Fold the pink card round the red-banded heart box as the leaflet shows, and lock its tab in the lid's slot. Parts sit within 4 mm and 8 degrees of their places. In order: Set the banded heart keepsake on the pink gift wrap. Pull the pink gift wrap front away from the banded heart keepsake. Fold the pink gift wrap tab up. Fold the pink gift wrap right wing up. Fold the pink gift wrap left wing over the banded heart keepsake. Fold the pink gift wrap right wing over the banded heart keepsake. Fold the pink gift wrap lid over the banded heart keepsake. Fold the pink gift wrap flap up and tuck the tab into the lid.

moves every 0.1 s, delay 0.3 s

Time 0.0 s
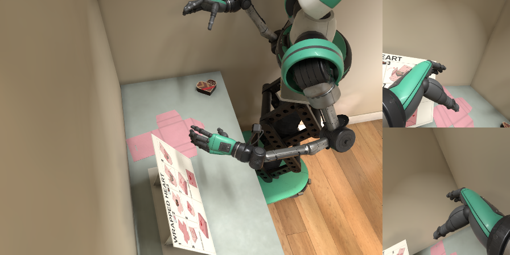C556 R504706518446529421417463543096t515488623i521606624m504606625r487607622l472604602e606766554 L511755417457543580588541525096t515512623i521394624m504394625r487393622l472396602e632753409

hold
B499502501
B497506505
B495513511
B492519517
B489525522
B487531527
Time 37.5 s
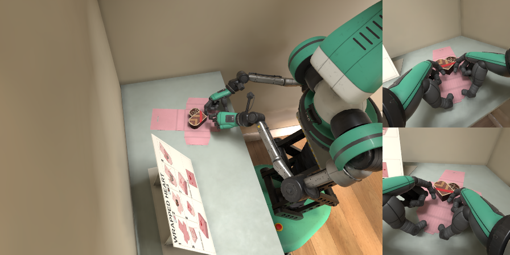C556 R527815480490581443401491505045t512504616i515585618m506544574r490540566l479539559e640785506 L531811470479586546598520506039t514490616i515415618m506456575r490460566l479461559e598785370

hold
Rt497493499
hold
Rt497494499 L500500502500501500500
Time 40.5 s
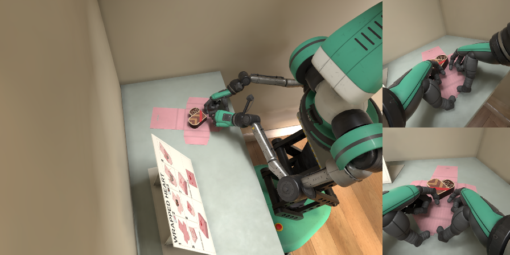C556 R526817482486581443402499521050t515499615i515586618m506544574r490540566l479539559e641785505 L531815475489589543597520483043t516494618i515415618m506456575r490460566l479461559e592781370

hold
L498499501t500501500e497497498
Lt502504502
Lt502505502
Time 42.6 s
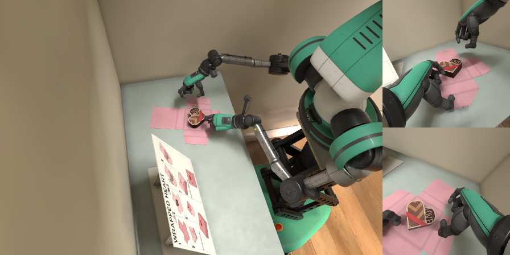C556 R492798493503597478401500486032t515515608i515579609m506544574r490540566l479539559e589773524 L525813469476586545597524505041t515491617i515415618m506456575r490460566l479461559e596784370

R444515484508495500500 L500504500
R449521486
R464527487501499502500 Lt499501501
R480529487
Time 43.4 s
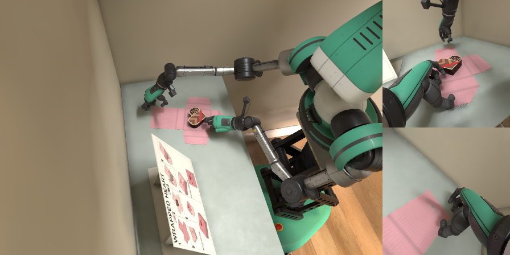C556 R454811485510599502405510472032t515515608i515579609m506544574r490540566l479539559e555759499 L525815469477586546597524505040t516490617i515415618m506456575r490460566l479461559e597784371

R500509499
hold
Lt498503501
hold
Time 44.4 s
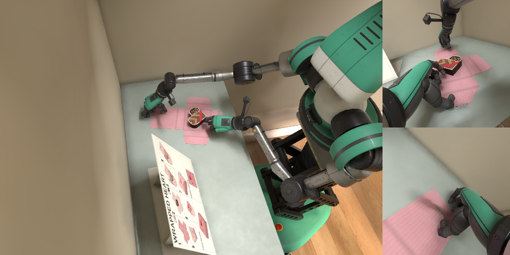C556 R454819483508600502404509472031t515515608i516579609m506544574r490540566l479539559e555760497 L525815469477586546597524505040t515491617i515415618m506456575r490460566l479461559e597784371

R503502501
R502501501i500497500 L500507500
R502499501 L500507500
R502496501i500495500
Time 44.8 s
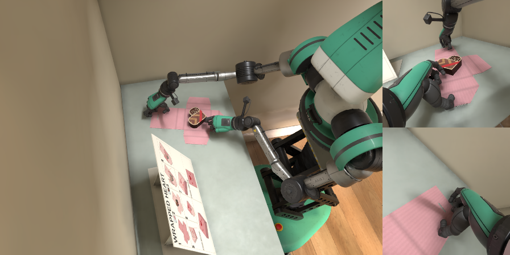C556 R457819484508600502404508472033t515515608i515582609m506544574r490540566l479539559e558763500 L525815469477586546597523505040t515491616i515415618m506456575r490460566l479461559e597784371

R501492500i501494499 Lt497506501
R501490500i501493499
R502489500
R503487500i501492499 Lt496506501
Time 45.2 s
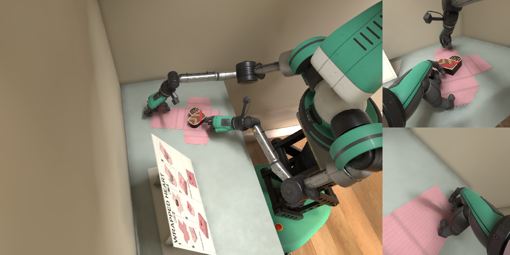C556 R457818484508600503404509472034t515515608i515583610m506544574r490540566l479539559e559764501 L525815469477586546597523505040t516491617i515415618m506456575r490460566l479461559e597784371

R504485500
R506482500i501491498 Lt496505501
R507482500i501491498
R508485500i501490498
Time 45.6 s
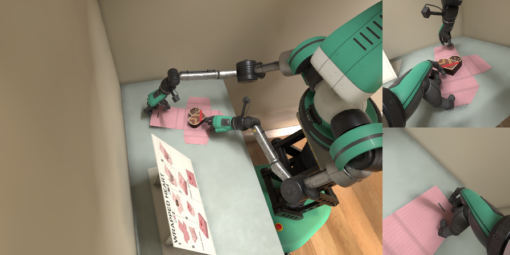C556 R458813484508600503404508472033t515515608i515583610m506544574r490540566l479539559e560764503 L525815469477586546597523505041t516491617i515415618m506456575r490460566l479461559e597784371

R508487501i501491498
R508488501 Lt496505500
R509488500i501492499 Lt496504500
R511487500
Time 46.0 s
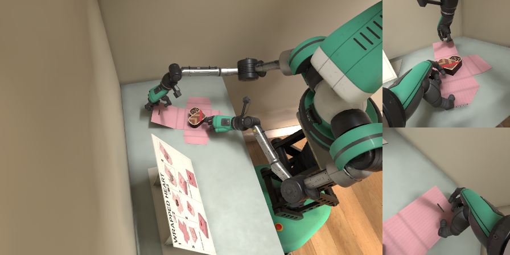C556 R460805484508600502404508472032t515515608i515580609m506544574r490540566l479539559e561764506 L525815469477586546597523505041t516491617i515415618m506456575r490460566l479461559e597784371

R503491502
R486499506i501495500
R479503507i500497500 Lt496504500
R486502504i500502500
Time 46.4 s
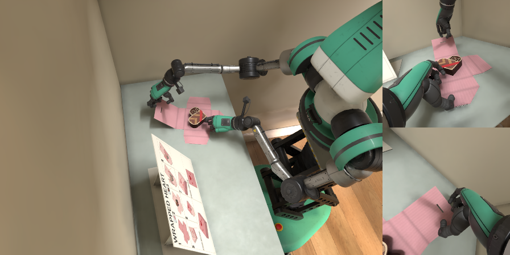C556 R463799484508600503404508472030t515515608i516577608m506544574r490540566l479539559e563764508 L525815469477586546597523505041t515491616i515415618m506456575r490460566l479461559e597784371

Ri499506501 Lt496504500
Ri499506501
Lt496503500
hold
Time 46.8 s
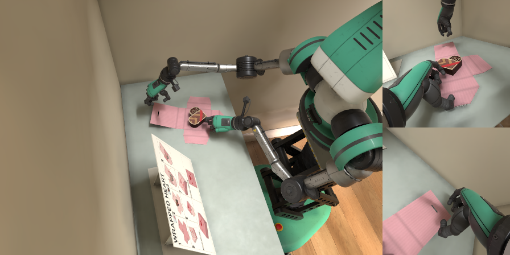C556 R458800486509600502404509472029t515515608i516574608m506544574r490540566l479539559e558760505 L525815470477586546597523505041t515491616i515415618m506456575r490460566l479461559e597784371

R498501500i500501500
R498501500 Lt496504501
R498501500
hold
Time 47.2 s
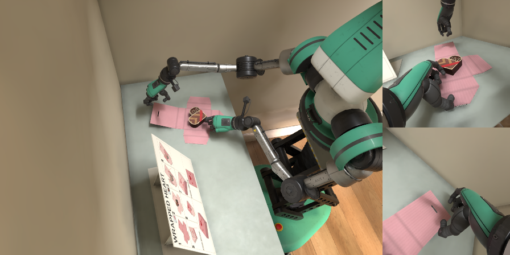C556 R458800486509600503404509472031t515515608i516579609m506544574r490540566l479539559e558760505 L525815470477586546597523505041t515491615i515415618m506456575r490460566l479461559e597784371

Lt496505500
hold
R502499503t500497504i500503504 L499504499
R515495519498502504500t500495508i500506509 L499491499499505500500t495505500e492494492
R530491536497504508500 L497478496498509498500t495506500e483488485
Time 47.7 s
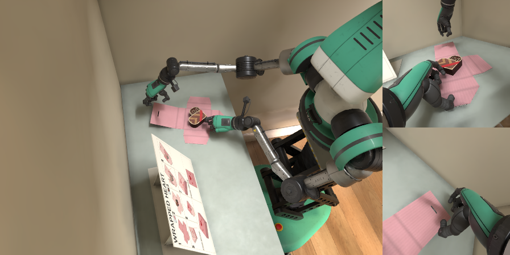C556 R458800486508600503404509472032t515515608i516579609m506544574r490540566l479539559e558760505 L525815470477586546597523505041t515491615i515415618m506456575r490460566l479461559e597784371

R543493544497505510500i500502504 L491472482492511499500t499502501
R550497540497504510500t500499502 L485476466486510501500t504497502
R553505532498503509500t500499501 L479482455482509503500t504495501
R555511526498502508500 L474487453481508504500
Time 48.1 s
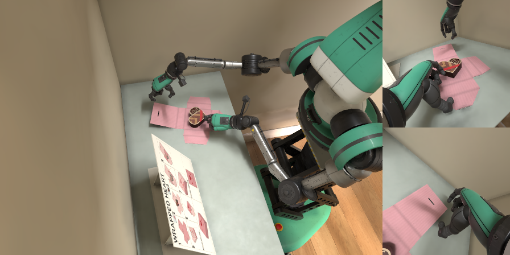C556 R468798497499600500403499476040t515510616i515585618m506544574r490540566l479539559e572767518 L524809467483588544598521495046t511497616i515415618m506456575r490460566l479461559e591780366

R556515524498502508500 L466495459481508504500e478474480
R555516524498502508500 L459502468482509504500t501500500
R548520522498501506500 L461510478485508503500
R538523518499501504500 L469517485490506503500
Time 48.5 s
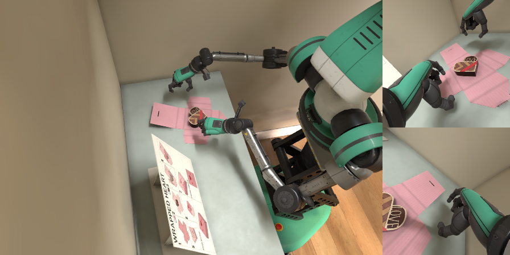C556 R489801508486599497403485479040t515509617i515585618m506544574r490540566l479539559e601770532 L512804448482596522595523477041t514492617i515415618m506456575r490460566l479461559e583771355

R522525512500501502500 L483522491495503502500
R508524506 L494523495
R501521501500500500500 L500520499
R500516500 L500515501
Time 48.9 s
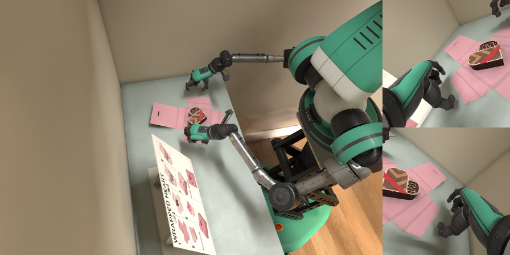C556 R505809514478598496404478481040t515509617i515585618m506544574r490540566l479539559e621772532 L499810440479598508591522465041t515492617i515415618m506456575r490460566l479461559e578766356

R501509500 L500508501
R501505500 L501504500
hold
Rt500498501
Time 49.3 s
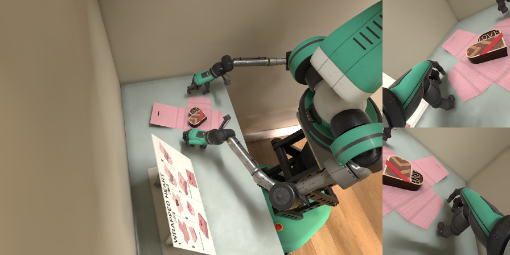C556 R505815515478597496404478481039t515510616i515585618m506544574r490540566l479539559e622773531 L499816440479597508591522465041t515491616i515415618m506456575r490460566l479461559e579768357

Rt500497501
R500503497 L500503503t501502501
R500502493 L500503506
R500501490t501496502 L500502509
R501500490 L500503508500499500500t503502501
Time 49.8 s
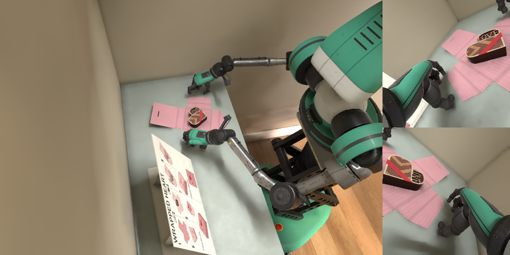C556 R505815515478598496404478481039t515510616i515585618m506544574r490540566l479539559e622773530 L499816440479597508591522465040t515490616i515415618m506456575r490460566l479461559e579768357

R501501493 L500505506
R501501495 L501507503t504502501
R500502495t503499500 L501508501
R499501494t503499500 Lt506503501
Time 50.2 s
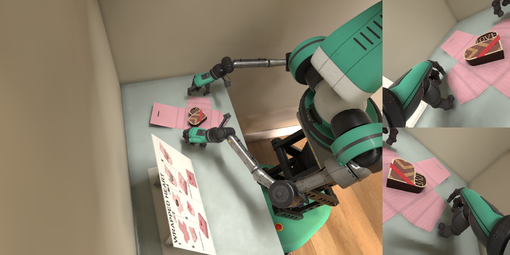C556 R505815511478598496404478481042t513508618i515585618m506544574r490540566l479539559e622774529 L499816443479598507591522466041t513491617i515415618m506456575r490460566l479461559e579768360

R499498495
R499493496499499500500t504500499 Lt507503501
R499490497t505501499
R499490496t506502499 Lt508503501
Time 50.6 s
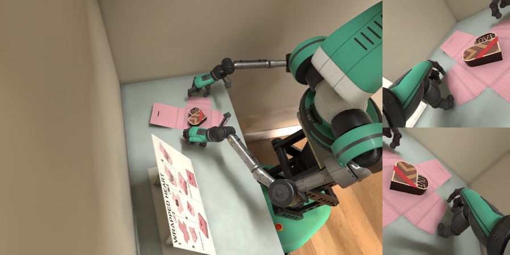C556 R505815509478598496404478481043t513507618i515585618m506544574r490540566l479539559e622775529 L500816443479598507591522465040t512491617i515415618m506456575r490460566l479461559e579768360

R499491495 Lt509504501
R499492494t507502499
R499493493 Lt510504501
R499494492t509502499
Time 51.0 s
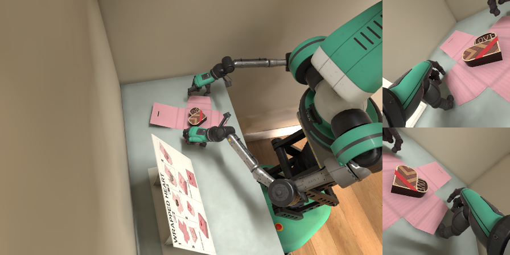C556 R505811509478597496405478479042t512507617i515585618m506544574r490540566l479539559e621774530 L499816443480598507591522465040t512491617i515415618m506456575r490460566l479461559e579768360

R498494491t508502500 Lt511504501
R498495491t505501500
R498496489
R499498488t503500500 Lt510504501
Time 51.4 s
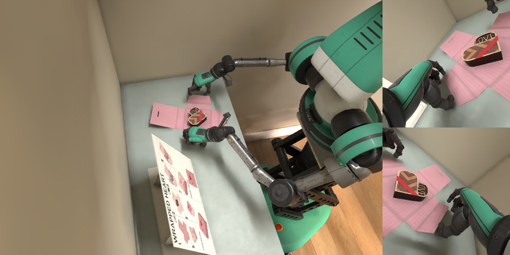C556 R505808506478598496405478479041t516509616i515585618m506544574r490540566l479539559e620774530 L499816443479598507591522465041t513491617i515415618m506456575r490460566l479461559e579768360

R499499489t501499501
R498500491t500499501 Lt511504501
R498500492t499499501
R499499492t499499500
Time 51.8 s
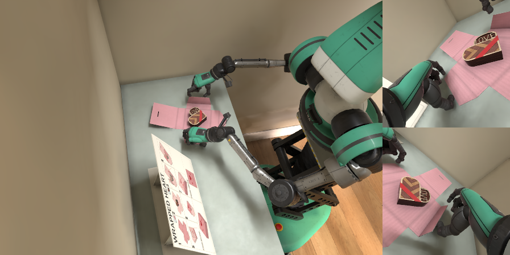C556 R505806502478598495405478480039t519510616i515585618m506544574r490540566l479539559e619776528 L499816443479598507591522465041t514491617i515415618m506456575r490460566l479461559e579768360

R500494490498500501500t498500500
R501490489495499503500
R504490490489498506500 L502507501
R506494491484497508500
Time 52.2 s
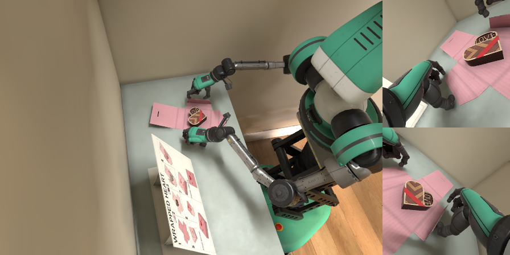C556 R505805498478597495405478480041t517508617i515585618m506544574r490540566l479539559e619777527 L499816443479598507591522465041t515491617i515415618m506456575r490460566l479461559e579768360

R507498492482497509500t499500500
R507499492482497509500 L501506502t507504501
R507499491482498509500 L501506501t506504501
R507501491482498509500e516499496 Lt505504501
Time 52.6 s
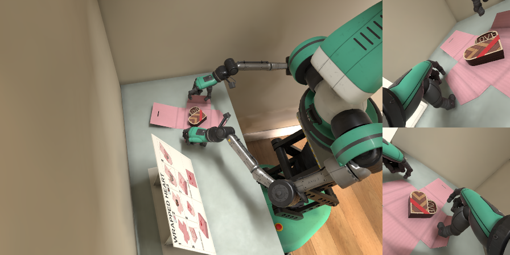C556 R506802493470593478408466482041t516508617i515585618m506544574r490540566l479539559e625777526 L499816443479598507591522465041t517491617i515415618m506456575r490460566l479461559e579768359

R506508491485498508500e512502493 Lt504503500
R505516491488498506500 L502505501t503503500
R503521492493499504500 Lt502503501
R501522495 L501504500t502503501
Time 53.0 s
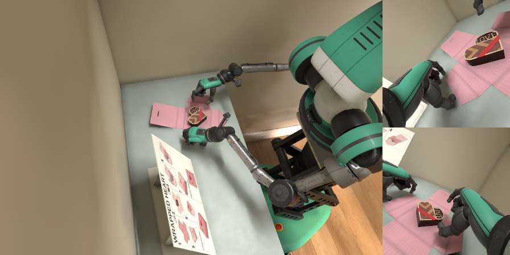C556 R509801488460580455414450489041t515508617i515585618m506544574r490540566l479539559e632777524 L499816443479598507591522465041t518492617i515415618m506456575r490460566l479461559e579768359

R500519497 Lt501503501
R500515499
R500509500 Lt500503500
R500504500 Lt500503500
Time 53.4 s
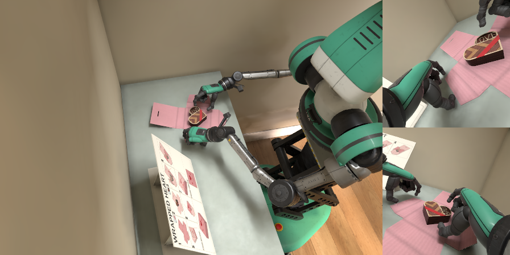C556 R510809485457574448417445492041t515508617i515585618m506544574r490540566l479539559e633781518 L499816443479598507591522465041t517491617i515415618m506456575r490460566l479461559e579768359

Lt499503500
Rt499498500
Lt499503501
R499506499t499497500 L500502501500499500500t499503501e499499500
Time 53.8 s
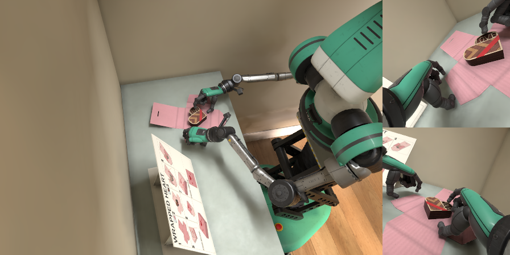C556 R510812485457574448417445492039t516510617i515585618m506544574r490540566l479539559e633781517 L499816443479598508591522466041t516491616i515415618m506456575r490460566l479461559e579768359

R500509499 L500501502e499499501
R500509499t498496501 L500501504t499503500e499500503
Rt497495501 L500500506500499500500e500500504
Rt496493501 L500497505t501502500
Rt495492501 L500493504
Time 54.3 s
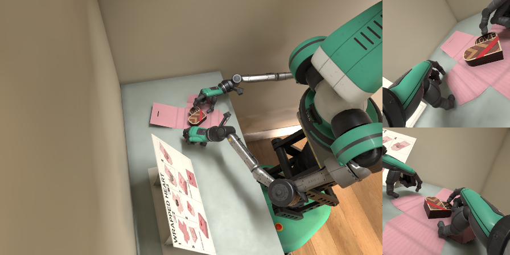C556 R510812485457574448417446492037t517512616i515585618m506544574r490540566l479539559e633781517 L500816444479598507592522466041t514491617i515415618m506456575r490460566l479461559e578768360

Rt495491501 L500490504t504499500
Rt494491502 L499489505
Rt494490502 L499490506t505499500
Rt494490501 L499491507t506498500
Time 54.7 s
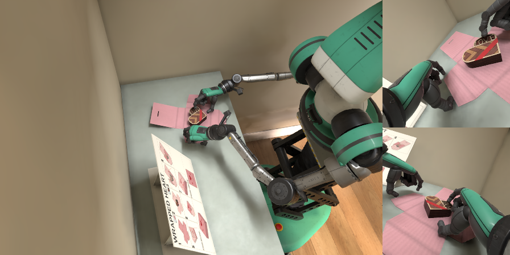C556 R510812485457574449416446492037t517512616i515585618m506544574r490540566l479539559e633781518 L500814445479598507592522467043t511493617i515415618m506456575r490460566l479461559e578767361

Rt493489501 L500492508501500500500
L500492509t507498500
Rt493488500 L500493511
L499495511t507499500
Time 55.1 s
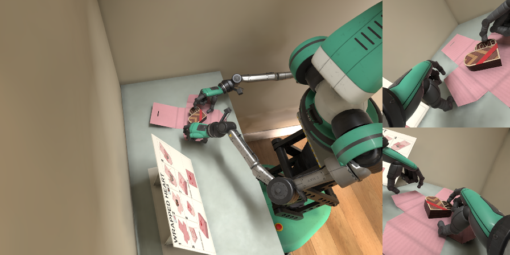C556 R510812485457574449416446492038t517511617i515585618m506544574r490540566l479539559e633781518 L500810446479598507592522467042t511493617i515415618m506456575r490460566l479461559e577766361

L499497513
L499498514t507499500
Rt493488499 L499500514t507499500
L499503512
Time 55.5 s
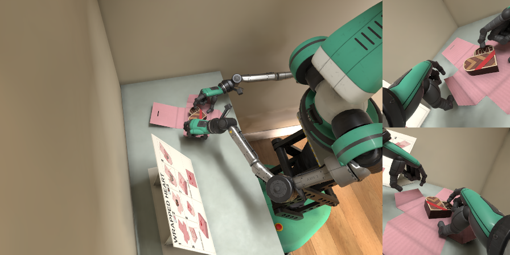C556 R510812485457574449416446492038t516511617i515585618m506544574r490540566l479539559e633781518 L500807449479598507592522467041t512491617i515415618m506456575r490460566l479461559e576765364

Rt493487499 L498505510
Rt493487499 L498504506501499502500
L500502495503501506500t499502501
Rt493488498 L502501483506502512500t498502501e512511470
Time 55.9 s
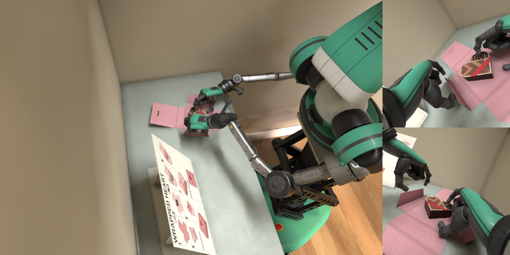C556 R510812485457574448416446492038t516511616i515585618m506544574r490540566l479539559e633781518 L501806454479598508592522467039t519489616i515415618m506456575r490460566l479461559e575765368

L504502477509502515500t497502500
L505505478509502517500t496503500
L506507483509503518500t497504500
L507508486509503518500
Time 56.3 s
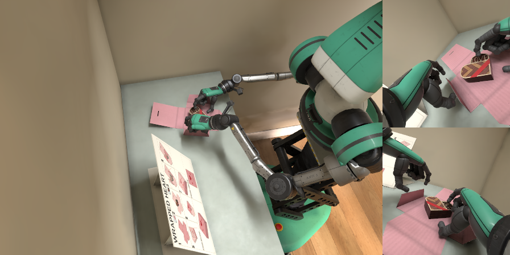C556 R510812485457574448416446492038t515511615i515585618m506544574r490540566l479539559e633781518 L501805451469594514588533467038t519489616i515415618m506456575r490460566l479461559e579769359

L506512491507502513500t499501501
L505515497
L501511501501500502500t500499500
Rt494489500
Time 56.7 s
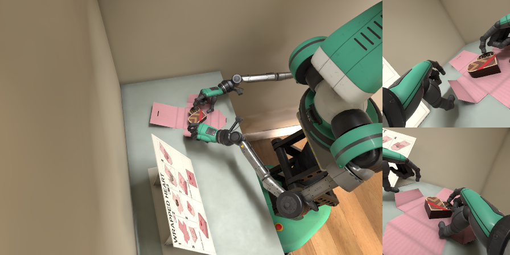C556 R510812485457574448416446492039t515510615i515585618m506544574r490540566l479539559e633781518 L503807444450582527576557469042t515492616i515415618m506456575r490460566l479461559e591777350

hold
L499501500
L499501501
Rt494488500 L499503507
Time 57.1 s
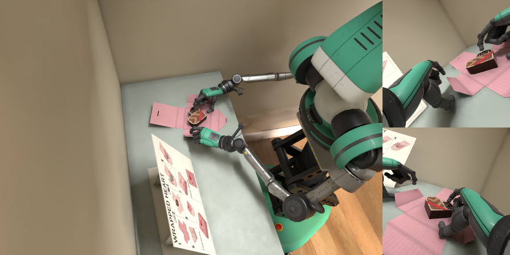C556 R510812485457574448416446492039t515511615i515585618m506544574r490540566l479539559e633781518 L504810444447580528574560470041t515492617i515415618m506456575r490460566l479461559e593779351

R499507501 L499504514500501500500
R499506501t495488500 L500506518e496501513
L500506517
R500506500 L500503515
L500501512500501500500
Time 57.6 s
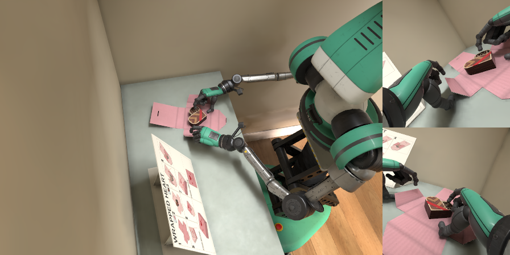C556 R510812485457574448416446492039t515510615i515585618m506544574r490540566l479539559e633781518 L504811448447580529574560470041t515491617i515415618m506456575r490460566l479461559e593780355

L501498509501501499500
L501494506501502499500
L501490506501502498500t502501501
L500488507501502498500t503501501
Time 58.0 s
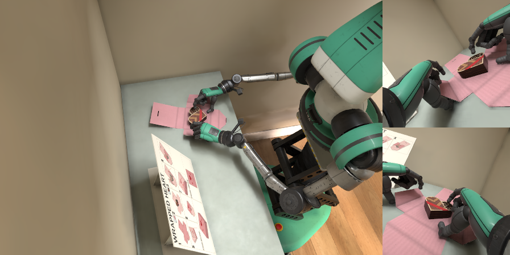C556 R510812485457574448416446492039t515510615i515585618m506544574r490540566l479539559e633781518 L505812453447580529574560469040t514491616i515415618m506456575r490460566l479461559e592780358

L500487510502503497500
L501487512502504497500t504501500
L501489514502504496500
L501492515502504495500
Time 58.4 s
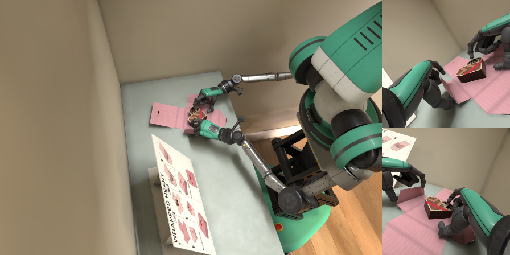C556 R510812485457574448416446492040t515509615i515585618m506544574r490540566l479539559e633781518 L505808455450581532575558468041t513492617i515415618m506456575r490460566l479461559e589778358

L500495515502504495500t503500500
L500497515502505495500
L500500516503505494500
R500504501 L500502516503506493500e486488506
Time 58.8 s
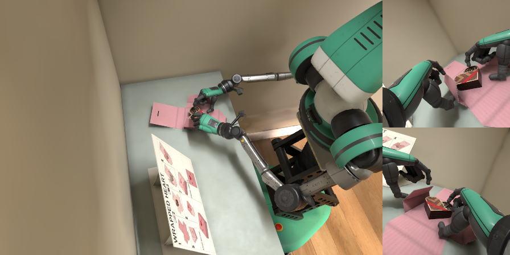C556 R510812485457574448416446492040t515510615i515585618m506544574r490540566l479539559e633781518 L506804461457582537576555465042t516493617i515415618m506456575r490460566l479461559e585775360

R500492503 L499504512500506491500t500499500e481481503
R498478506t495490499 L498503508496507490500
R495467509501499501500t498495499 L498503505494507490500
R492466514503500502500t503505501 L498503503494507489500t499500500
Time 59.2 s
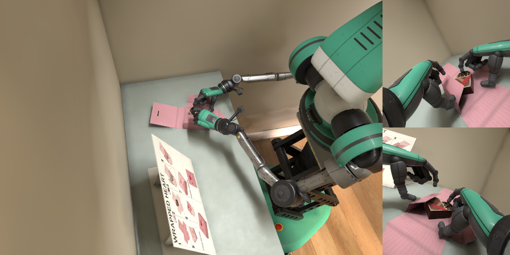C556 R510812485457574448416446492040t515509616i515585618m506544574r490540566l479539559e633781519 L507804467468584543578549461042t517492617i515415618m506456575r490460566l479461559e580770362

R486477523508503503500t504508502 L499504503494507489500
R479489532512507504500 L499504503493506489500
R474497537514509504500 L499504503493506489500t499501500
R474500536514508505500 L498504503493506489500t499502500
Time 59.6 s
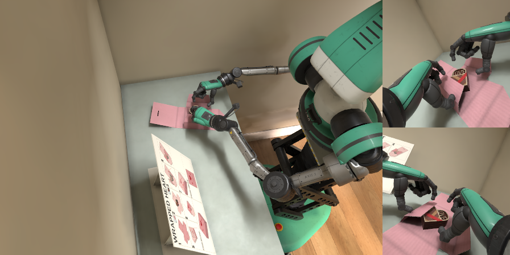C556 R507800490456575451417445490046t512503616i515585618m506544574r490540566l479539559e631776525 L507806469485591538580534450040t516491617i515415618m506456575r490460566l479461559e571758364

R478505532513507505500 L499504503492505489500e494489519
R483511527512507504500 L499504503492504489500e498495522
R489517518508505503500 L500505503492504489500t499501500e499495524
R495520509505503502500 L499504502492504489500
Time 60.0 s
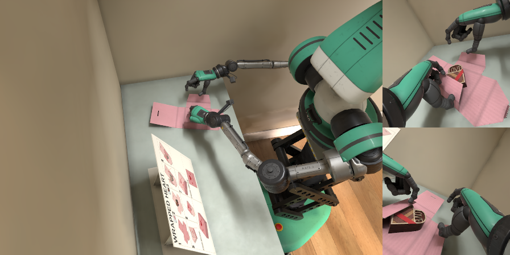C556 R497799505447580471419442488041t515508617i515585618m506544574r490540566l479539559e625775528 L506808470501596529579517441041t516491617i515415618m506456575r490460566l479461559e566749370

R498521503 L500504502492503489500
R500519500501501501500 L500505502492502490500t500499500
R500512499 L501506501494502493500
Li500500501
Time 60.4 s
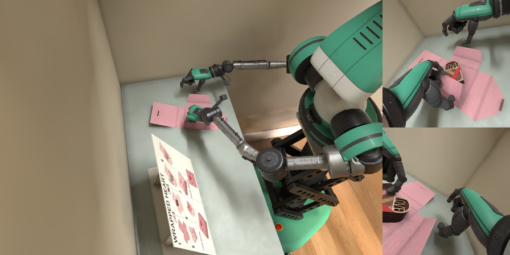C556 R493806512443580483421441487041t515508617i515585618m506544574r490540566l479539559e623776527 L507810471518597517577497436042t515492617i515415618m506456575r490460566l479461559e566747381

hold
hold
Li500499502
hold
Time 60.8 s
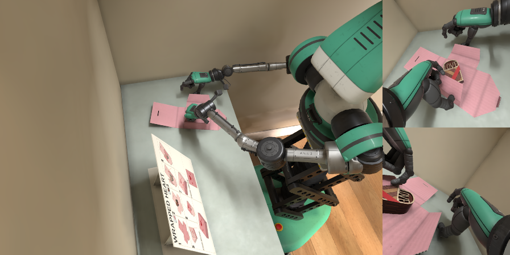C556 R493810512442580483421440487041t515508617i515585618m506544574r490540566l479539559e622776528 L506809471524596511575489435041t515491617i515415617m506456575r490460566l479461559e566745386

Li500499503
R501500501
hold
Li501498502
hold
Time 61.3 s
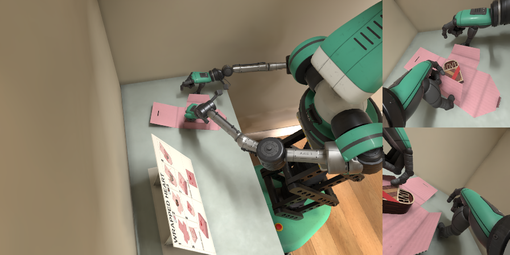C556 R493810512442580483421440487041t515508617i515585618m506544574r490540566l479539559e623776528 L506809471524596511575489435041t515491617i514416618m506456575r490460566l479461559e566745386

hold
L503508498i501498502
R499501500 L502508497
L502509496
L501509495i501498501
L501509495
